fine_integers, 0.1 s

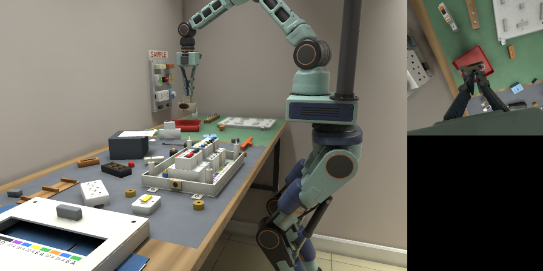R 580 -110 957, 0 0 -100, -100 0 0, 7. Base. Camera -7 1226 1093, 35 -91 -23, -93 -36 -2
57991,-11034,95718,-22180,22204,23,680,0,0,0

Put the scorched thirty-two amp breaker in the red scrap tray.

57697,-11091,93018,-22183,22209,34,0,5,1,0
